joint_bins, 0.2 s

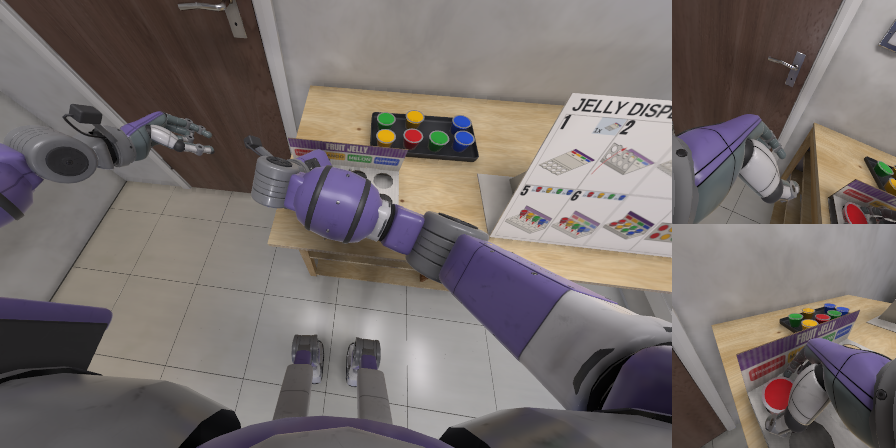R joints 65 -2 -73 86 -10 -99 132, 514 102 42, 43 31 -85, 59 -81 0, 40, tips 15 9 124, 15 83 125, 6 44 70, -10 40 63. L joints 24 84 -23 110 80 -13 64, 496 308 142, 27 -74 -61, -91 -40 8, 22, tips 15 -21 124, 15 -73 125, 7 -43 74, -10 -41 66. Torso joints 443. Base. Head 3 65. Camera 143 4 505, 43 3 -90, 6 -100 0

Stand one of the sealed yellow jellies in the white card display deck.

128 128 128 129 128 127 128 104 128 128 128 128 129 128 128 128 129 128 128 129 128 128 128 128 128 128 128 60 128 128 128 128 128 128 128 128 128 128 128 128 128 128 128 128 128 128
